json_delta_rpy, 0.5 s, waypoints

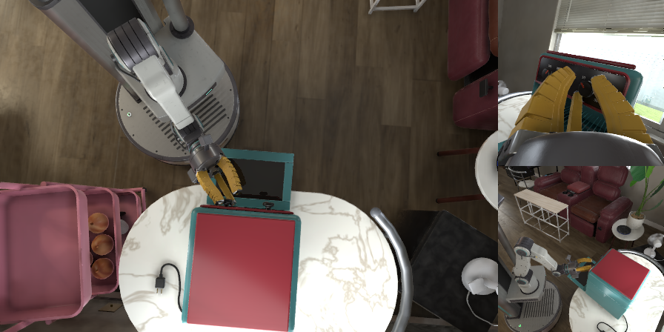R 538 -74 986, 91 -14 40, -34 -81 48, 31. Camera 577 -41 1832, -8 6 -99, 65 76 -1

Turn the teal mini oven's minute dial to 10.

{"arm": {"position": {"x": -1.2, "y": 0.5, "z": 1.8}, "rotation": {"roll": 5.9, "pitch": -12.1, "yaw": 3.9}, "grip": 0.24}}
